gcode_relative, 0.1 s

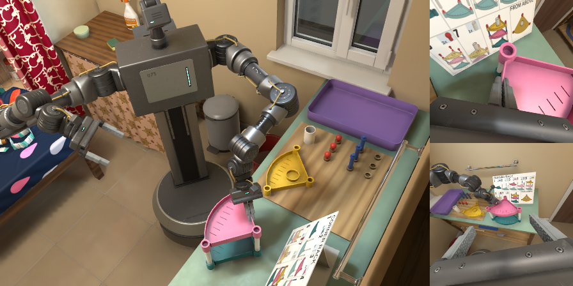R 488 -248 529, 42 74 -53, 87 -49 0, 110. L 678 148 175, 59 -2 -81, -3 -100 0, 3. Base. Camera 1391 -64 1444, -66 11 -75, 27 96 -10

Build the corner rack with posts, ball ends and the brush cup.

T2 G91 G1 X0.1 Y-0.1 Z-0.4 A0.1 B0.0 C-0.2 S21.5
